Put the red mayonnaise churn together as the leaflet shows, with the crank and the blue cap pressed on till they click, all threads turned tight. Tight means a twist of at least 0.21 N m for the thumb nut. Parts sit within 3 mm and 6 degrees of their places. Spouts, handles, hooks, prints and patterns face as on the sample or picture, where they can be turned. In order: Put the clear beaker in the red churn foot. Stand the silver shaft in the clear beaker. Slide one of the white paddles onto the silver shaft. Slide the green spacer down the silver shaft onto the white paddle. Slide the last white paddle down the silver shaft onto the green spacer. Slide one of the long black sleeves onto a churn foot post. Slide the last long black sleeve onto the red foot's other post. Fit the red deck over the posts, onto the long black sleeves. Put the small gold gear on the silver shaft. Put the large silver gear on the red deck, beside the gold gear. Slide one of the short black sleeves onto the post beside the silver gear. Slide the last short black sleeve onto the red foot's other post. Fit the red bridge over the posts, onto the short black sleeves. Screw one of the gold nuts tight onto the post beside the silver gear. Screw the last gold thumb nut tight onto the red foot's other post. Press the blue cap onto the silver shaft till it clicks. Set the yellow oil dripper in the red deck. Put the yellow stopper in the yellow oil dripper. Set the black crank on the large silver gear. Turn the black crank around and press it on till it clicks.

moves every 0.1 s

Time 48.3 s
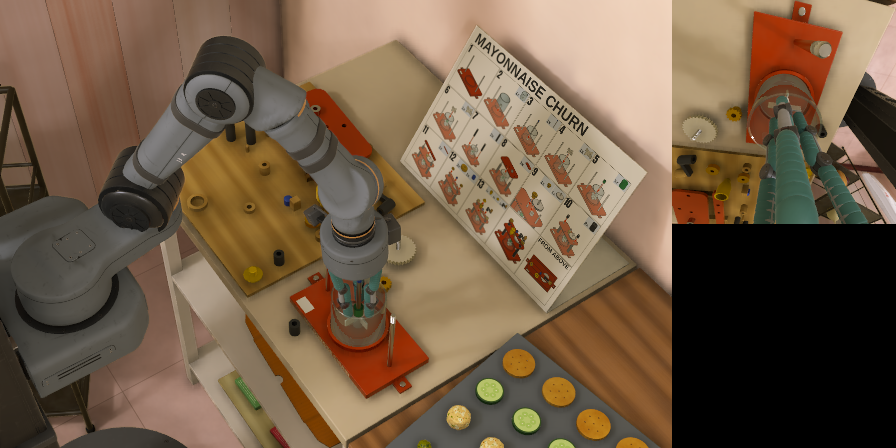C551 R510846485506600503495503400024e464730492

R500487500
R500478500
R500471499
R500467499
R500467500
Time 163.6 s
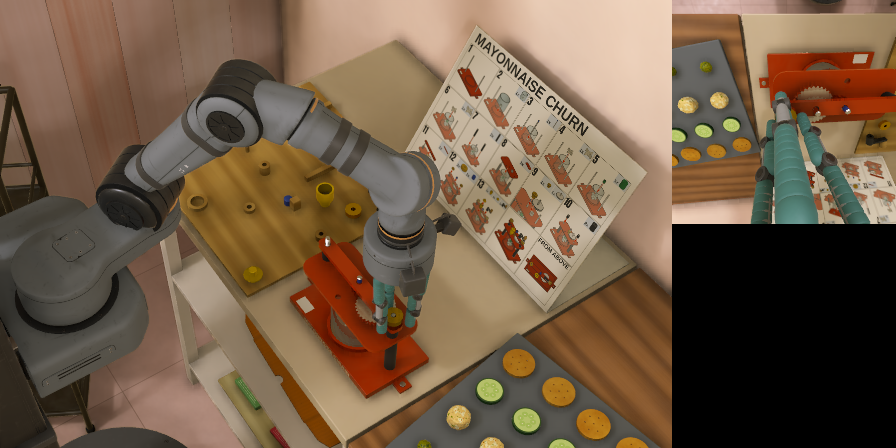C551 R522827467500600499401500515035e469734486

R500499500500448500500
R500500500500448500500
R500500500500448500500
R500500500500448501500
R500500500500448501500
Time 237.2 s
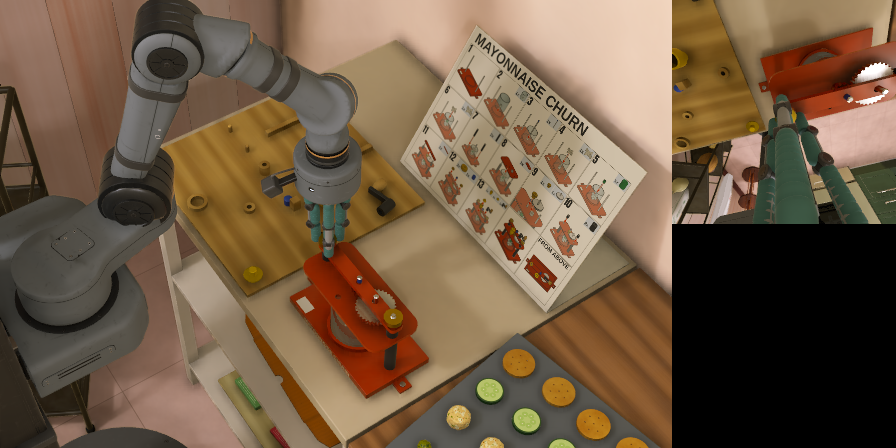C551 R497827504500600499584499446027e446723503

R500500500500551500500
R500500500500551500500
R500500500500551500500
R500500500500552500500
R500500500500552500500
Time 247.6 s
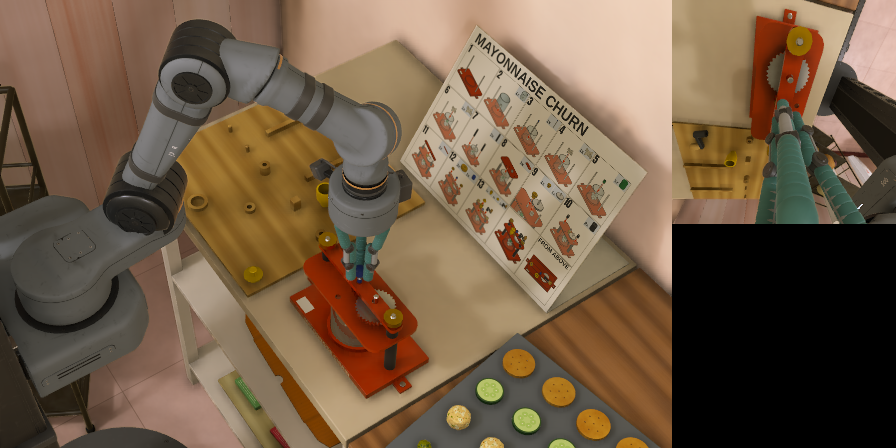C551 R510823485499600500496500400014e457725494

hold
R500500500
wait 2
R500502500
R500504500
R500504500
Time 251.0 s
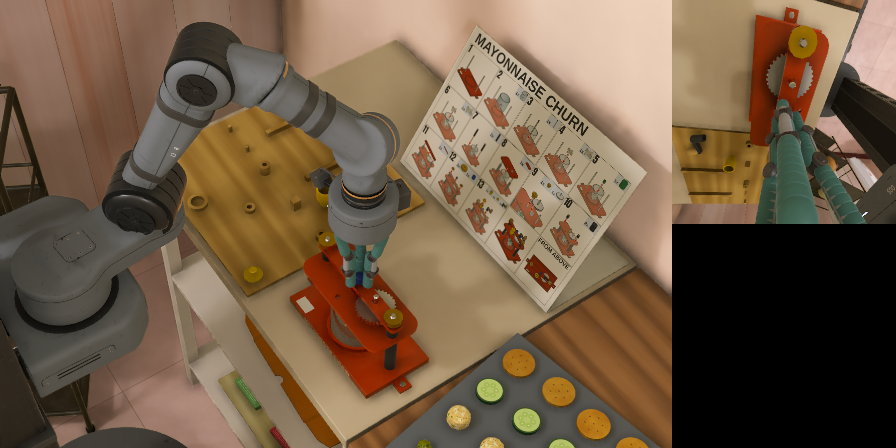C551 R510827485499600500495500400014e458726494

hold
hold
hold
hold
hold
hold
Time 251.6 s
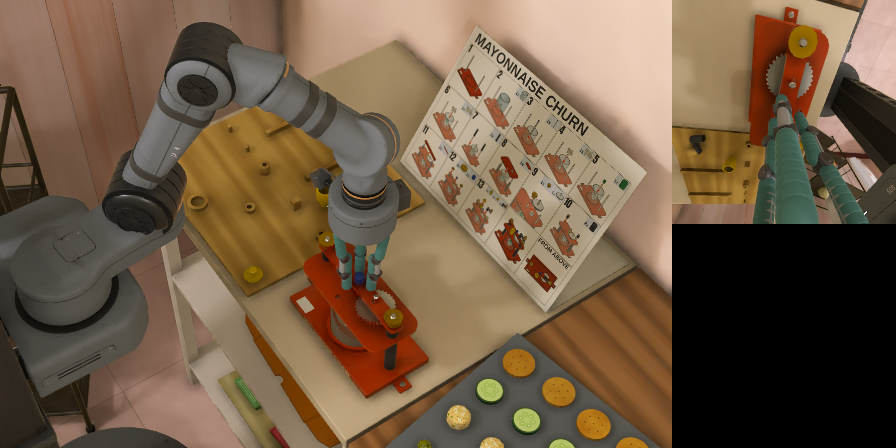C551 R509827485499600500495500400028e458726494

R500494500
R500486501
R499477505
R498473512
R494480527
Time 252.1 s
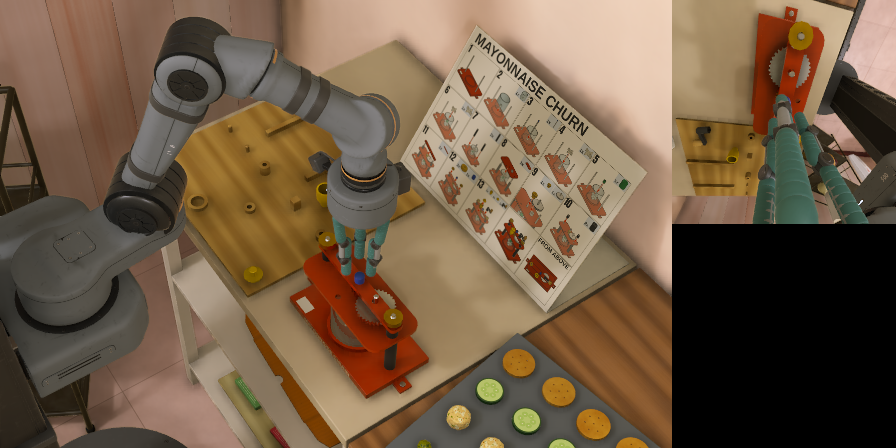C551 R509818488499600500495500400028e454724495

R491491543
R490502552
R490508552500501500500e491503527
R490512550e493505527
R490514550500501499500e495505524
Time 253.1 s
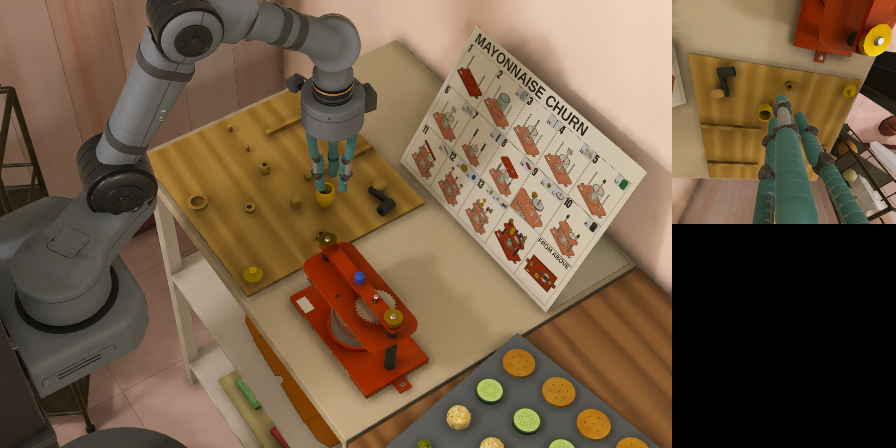C551 R498829540500600499494499400028e449729521

R493529537
R495529527
R497527517
R498520508
R500512502
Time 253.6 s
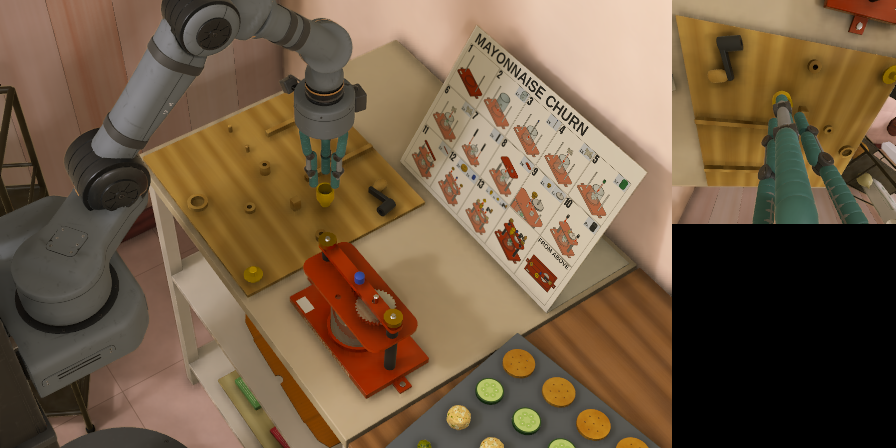C551 R496844553500600499494499400028e453736531

R500505500
R500502499
hold
R500500500
hold
hold
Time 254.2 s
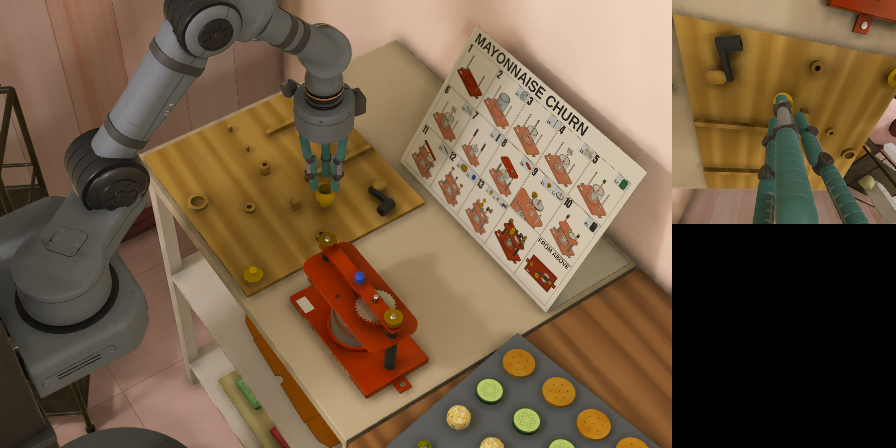C551 R496845553500600499494499400028e453736531

R500506500500501500520
R501512500
R500514500
R500512500
R500506500
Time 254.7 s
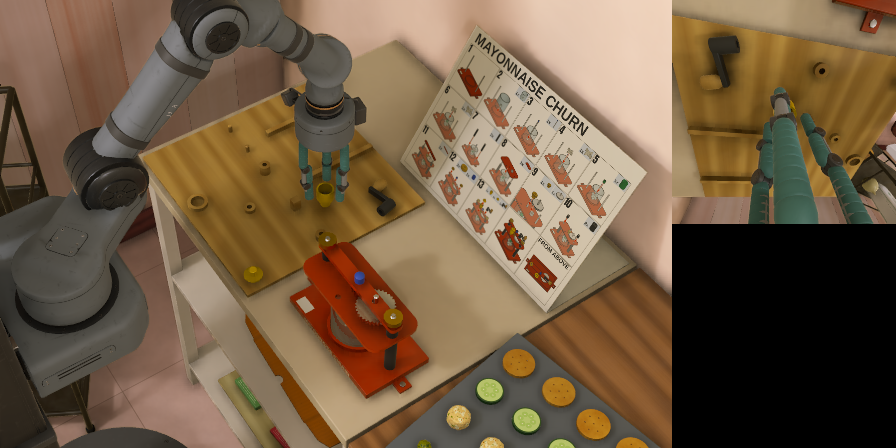C551 R496851553500600499493499400048e455738532

hold
R500500500
hold
R500500500501500500478
hold
R500500500500500500500
hold
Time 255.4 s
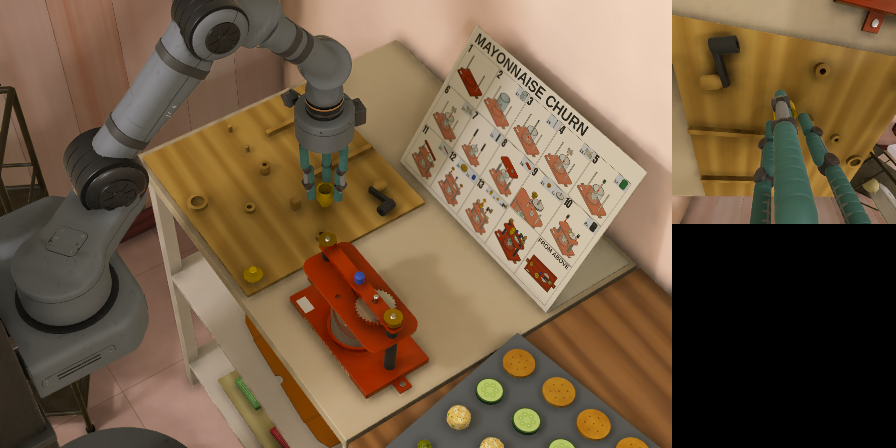C551 R496851553500600500493500400036e455738532

hold
R500500500
hold
hold
R500494500
R500485499
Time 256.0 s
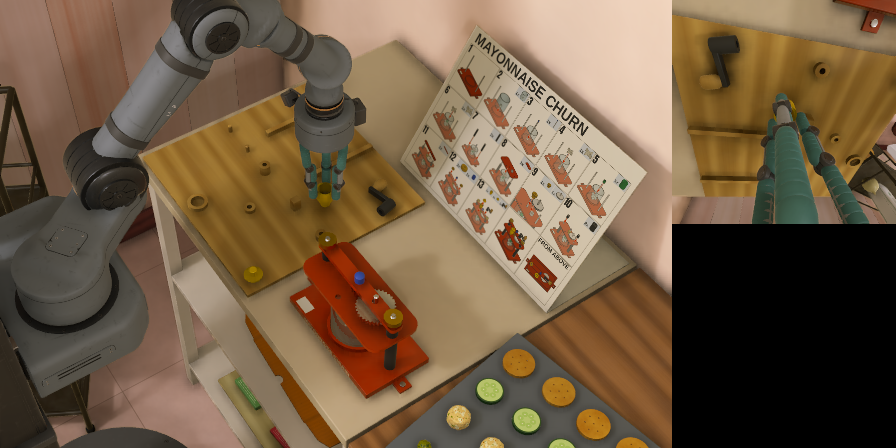C551 R496850553500600500493500400030e455738532

R500472495
R501462488
R502458478
R503459469500500501500
R503462461
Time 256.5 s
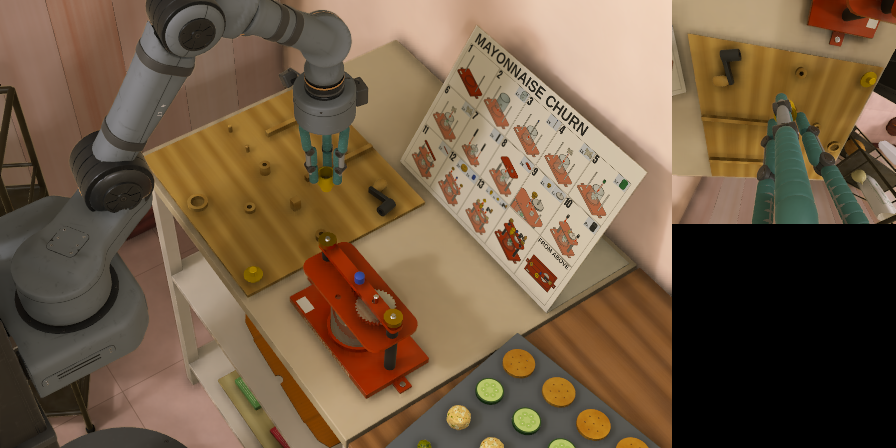C551 R497831544501600500493501400030e448729523

R503466457499499501500
R503469454
R503472454
R504474452
R504476450499499501500
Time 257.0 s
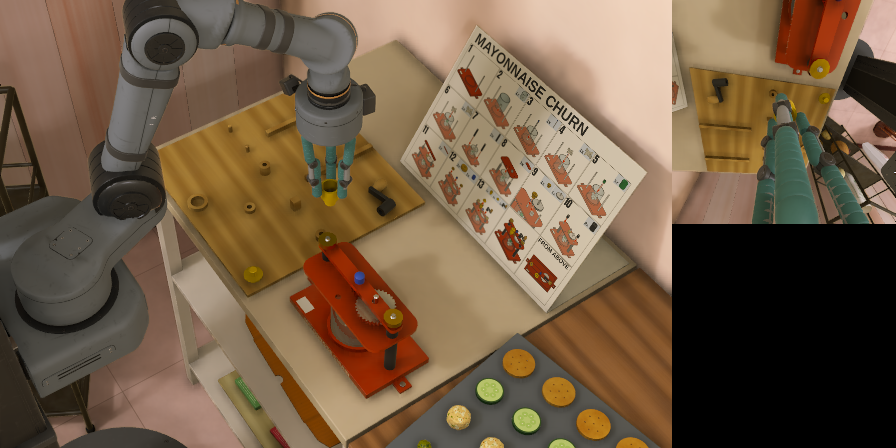C551 R498814520501600500494500400030e442723509

R504478449
R504482449
R504489447500499501500
R504499448
R503516456
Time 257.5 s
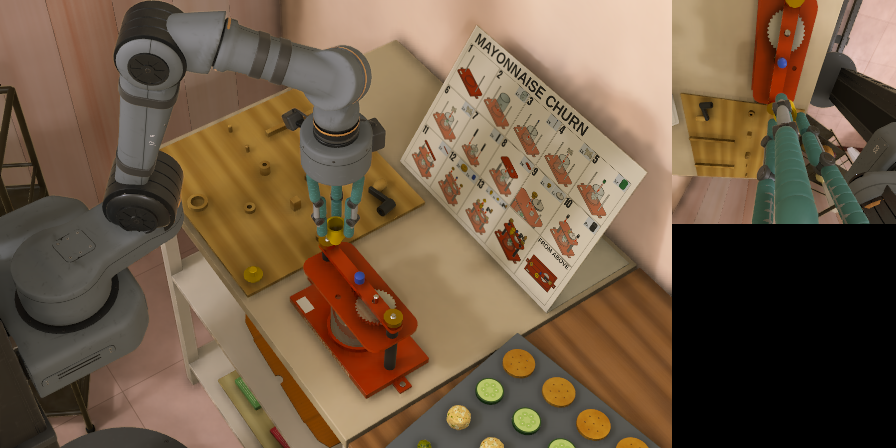C551 R501807492500600501496501400030e443721497

R503531469e513503494
R501537484e513504499
R500533496
R500523500
R500514500
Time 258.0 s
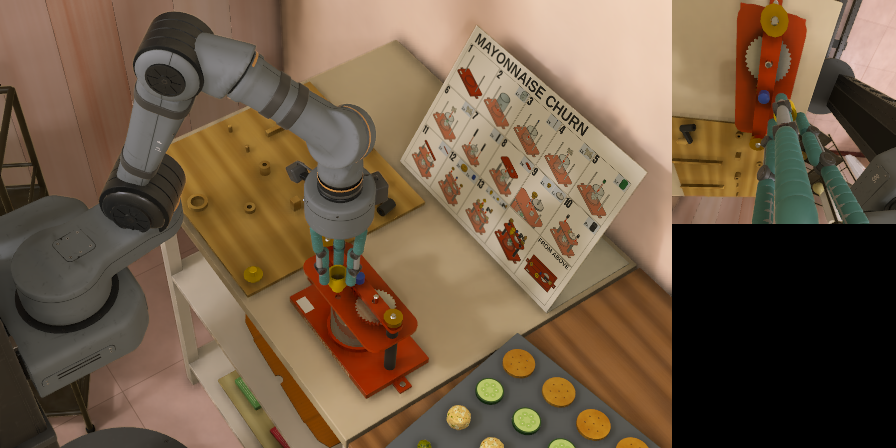C551 R501823484499600500496500400030e449723495

R500506500
hold
hold
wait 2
R500502500499500499500
R500504500
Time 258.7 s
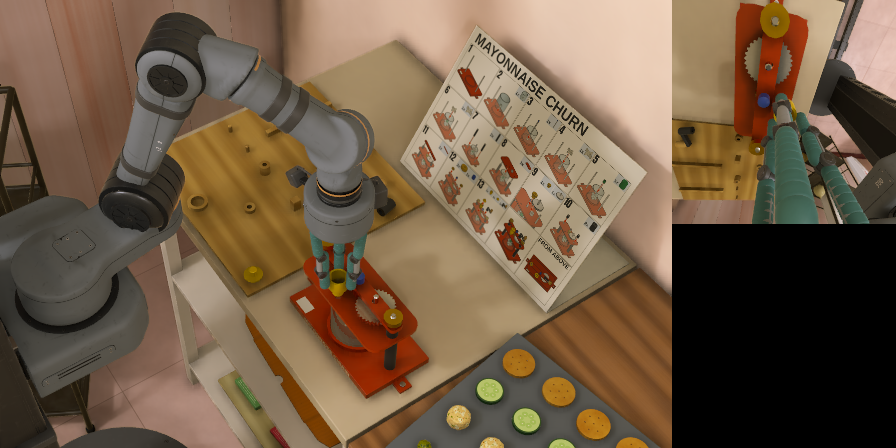C551 R501825484500600500496500400030e450723495

R500505501
R500506501
R500506500
R500505500
R500503500
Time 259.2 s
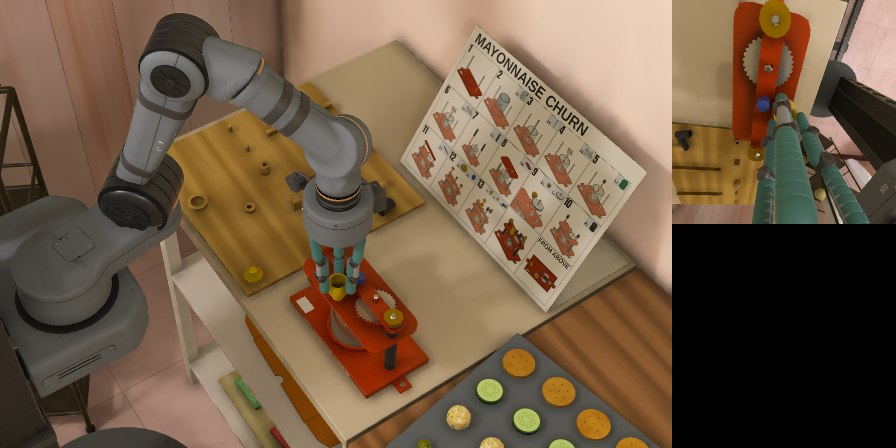C551 R501827484500600499496499400030e451724495

hold
hold
R500500500500500500510
R500500500500500500507
hold
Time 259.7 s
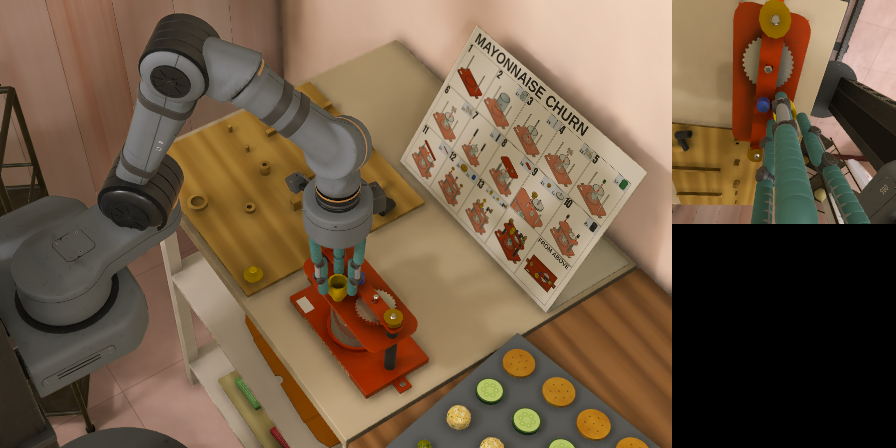C551 R501828484501600499496499400037e451724495

hold
hold
hold
R500494500
R499486501
R494475505
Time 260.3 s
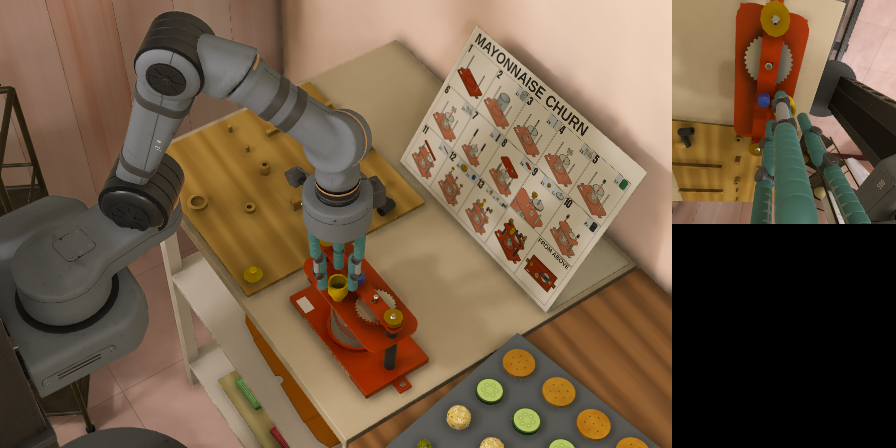C551 R501823484501600499496499400038e449723495

R485471511
R473485521
R463506529500501501500
R460521531
R462527529500501501500
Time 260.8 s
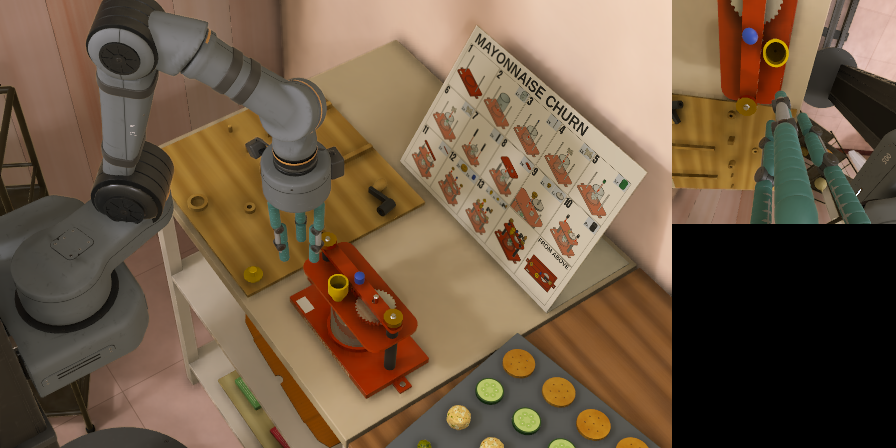C551 R484823497501600499495499400038e433720502

R464531527
R466533526500501501500
R468536525e497503515
R472537522e503507516
R479535516e508510513
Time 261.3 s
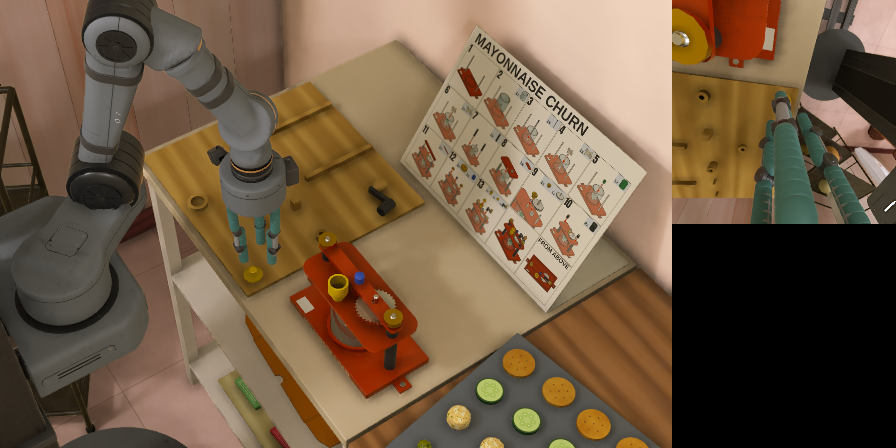C551 R467842510499600499494499400038e430722510

R487530509e512511508
R495522504e511508504
R498514501e506507502
R500506500e504502500
Re500500500
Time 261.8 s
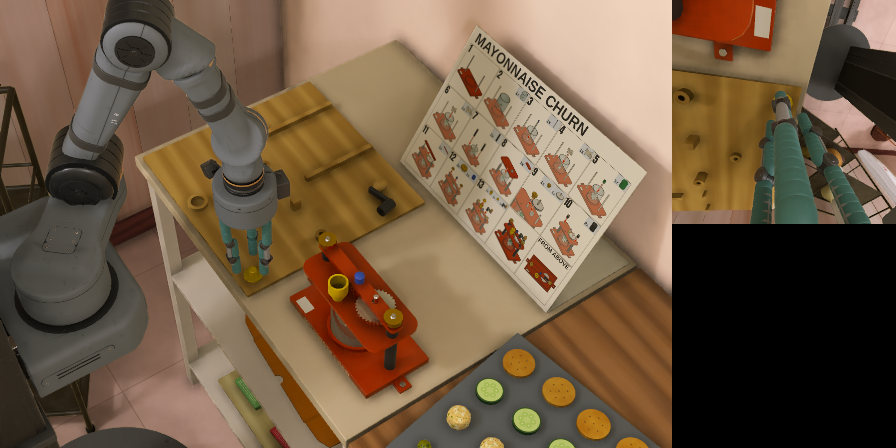C551 R465851512500600499494499400038e435726512

R501500500
hold
hold
hold
R501503500500501500484
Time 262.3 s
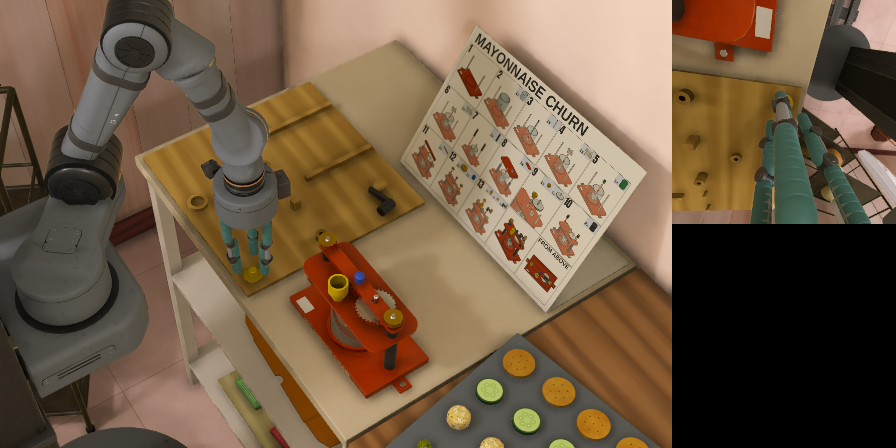C551 R465851512500600499494499400037e434726512

R500508500
R500512500e506508501
R500515500e505510501
R500512500
R500508500500500499500
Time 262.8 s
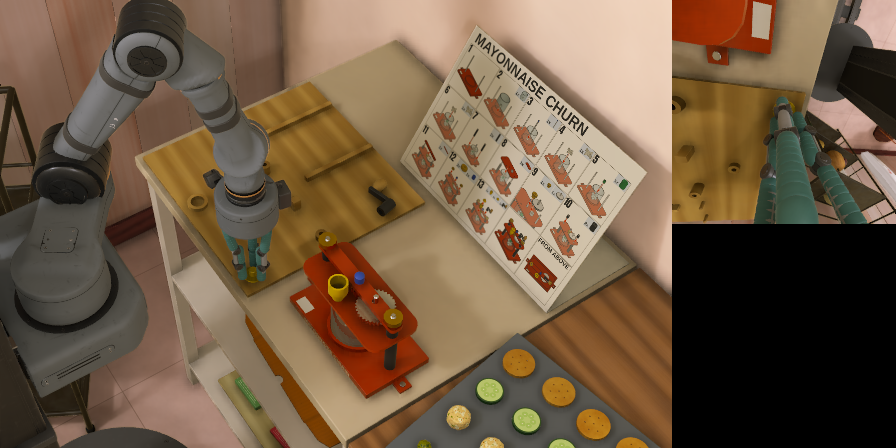C551 R465858512500600499493499400022e438731512

hold
hold
hold
R500501500500500500490
R500501500500500500490
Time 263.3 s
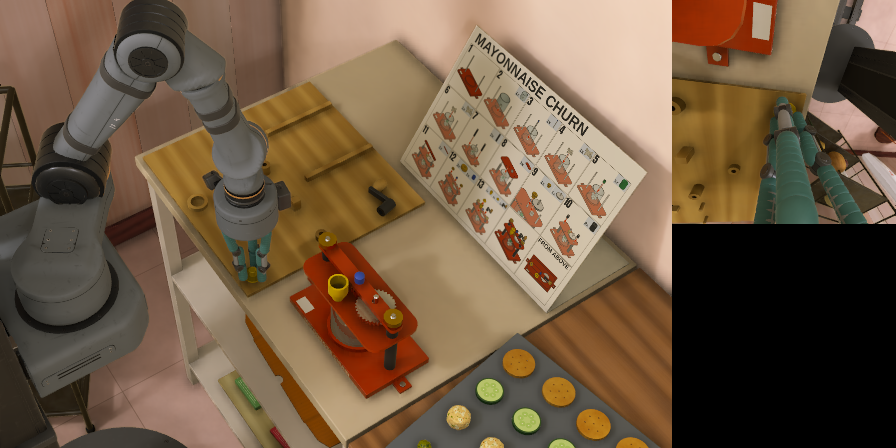C551 R465858512500600500493500400020e438731512

R500501500500500500490
R501500500500500500491
R501500500500500500493
hold
hold
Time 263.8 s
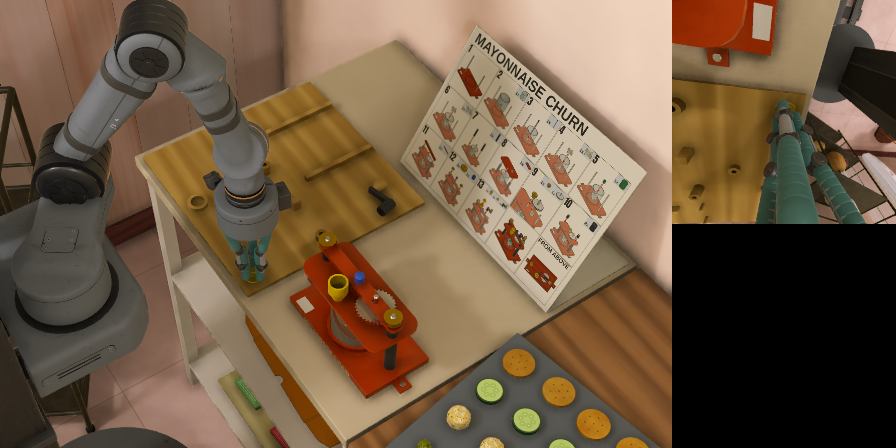C551 R465858512500600500493500400012e439731512

hold
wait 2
R499493501
R500485500
R503472498
R508461494
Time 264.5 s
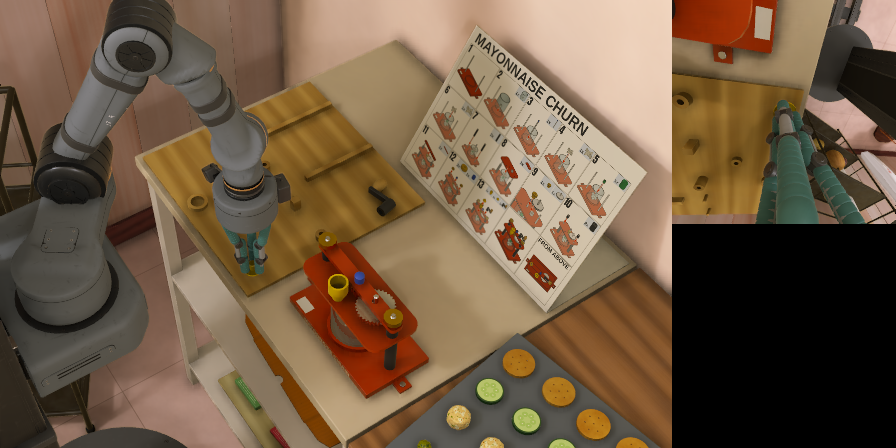C551 R465853512501600500493500400012e433727512

R515456488
R522456482500499501500
R529460477
R534464475500499501500
R536469472
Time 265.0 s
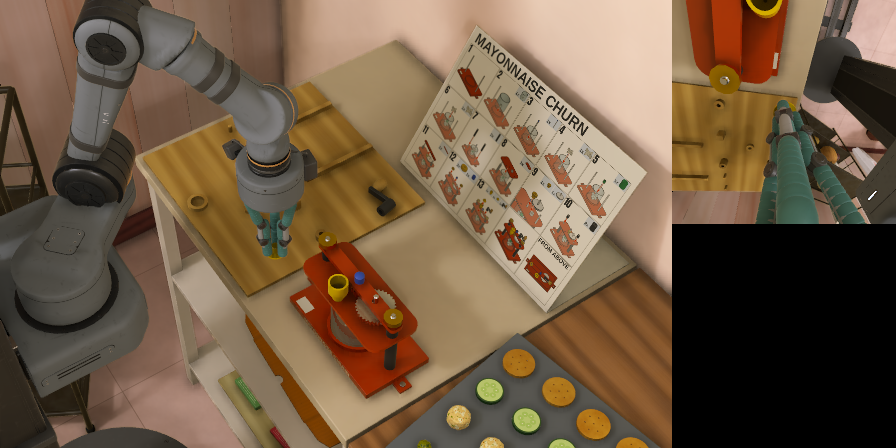C551 R478829502500600500494500400012e429722508

R538472470500499500500
R539476470
R538481470500499500500
R533493474
R526503480
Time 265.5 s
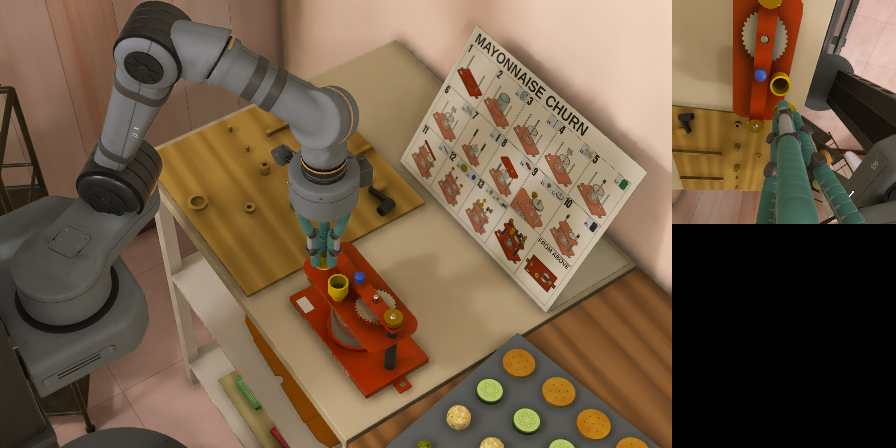C551 R497818487499600500496500400012e443724501

R515509488
R506510495
R501507499
hold
hold
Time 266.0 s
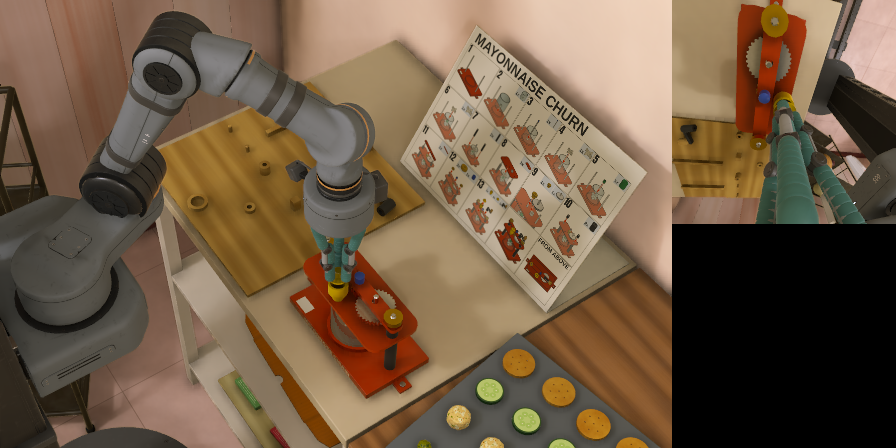C551 R501822484500600500496500400012e448726499

hold
hold
R500502500
R500504500
R500505500
R500505500
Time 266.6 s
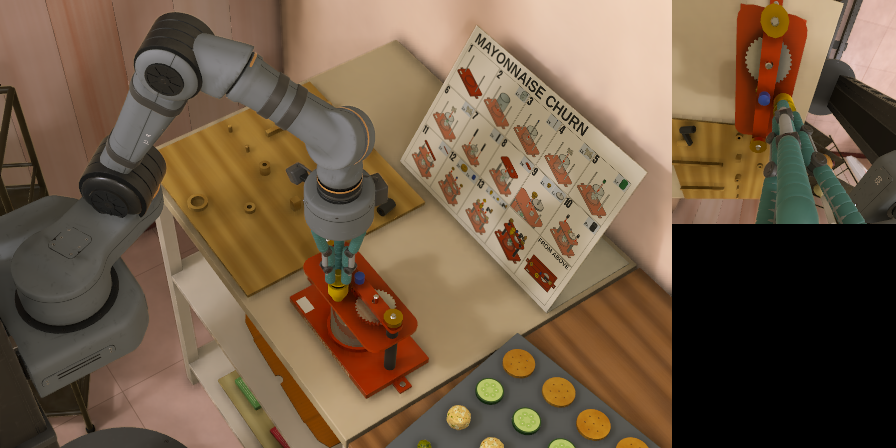C551 R501823484500600500496500400012e449726498

R500506500
R500505500
R500503500
hold
hold
R500504500
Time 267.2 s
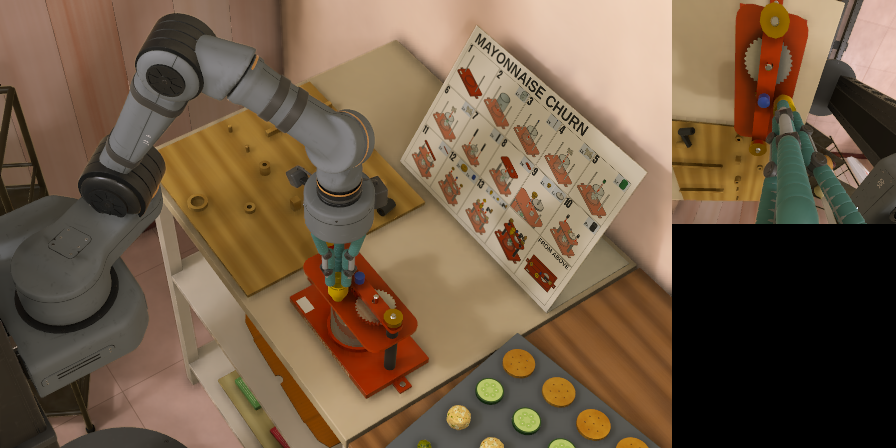C551 R501825484500600500496500400012e449726498

R500506500
R500508500
R500509500
R500511500500500500500
R501512500
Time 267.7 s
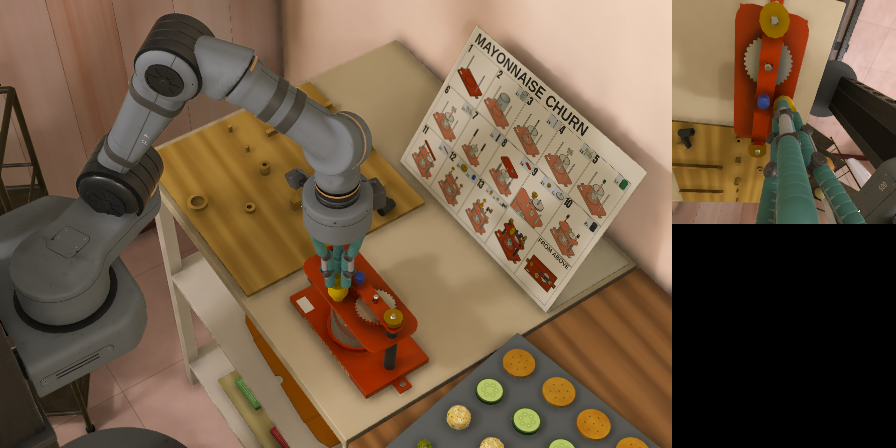C551 R501825484501600500496500400012e449727498

R501513500
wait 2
R501510500
R501508500
R500505500
R500502500
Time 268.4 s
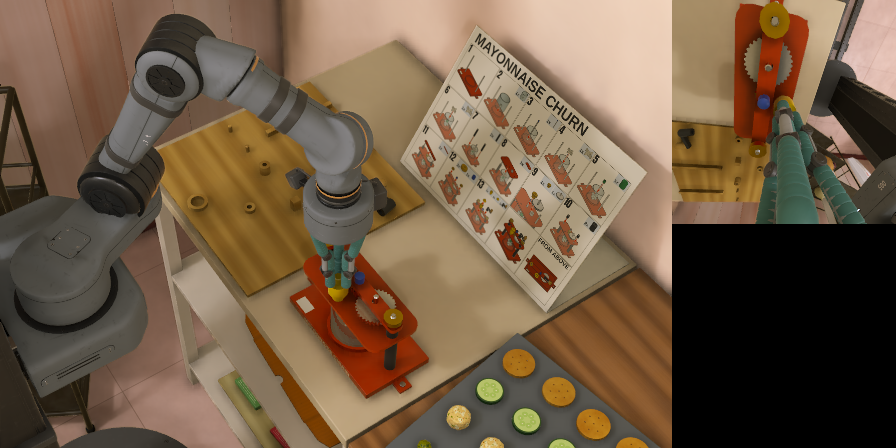C551 R501825484500600500496500400012e449727498

R500499500
R500497500
hold
hold
hold
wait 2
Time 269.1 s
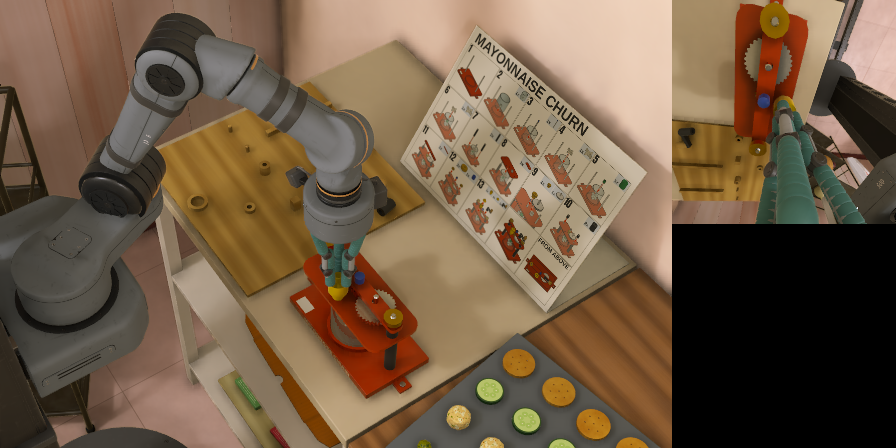C551 R501825484500600500496500400012e449726498

R500502500
R500503500
hold
R500501500
hold
hold
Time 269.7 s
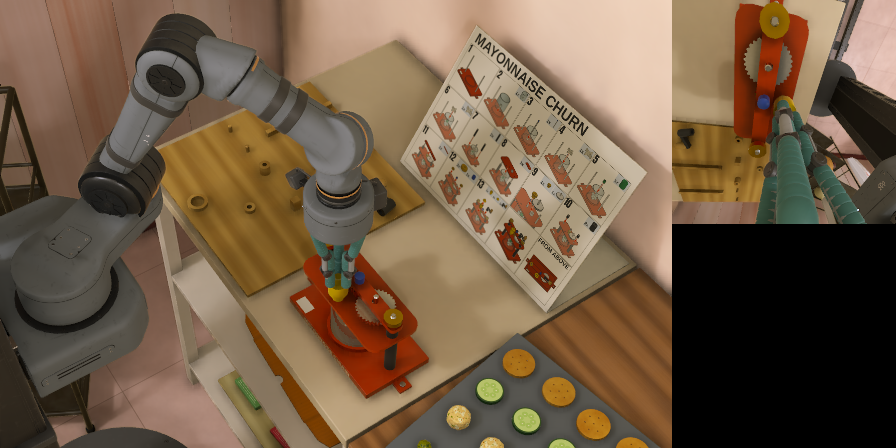C551 R501825484500600500496500400012e449726498

R500501500500500500516
hold
hold
hold
hold
